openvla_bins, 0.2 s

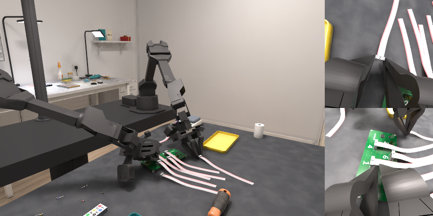R -21 175 769, 56 52 65, 81 -16 -57, 3. L 129 172 812, 35 93 -12, -73 18 -66, 17. Camera 398, 0 -96 -27

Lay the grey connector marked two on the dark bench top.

128 128 128 128 128 128 14 127 128 127 128 129 128 106
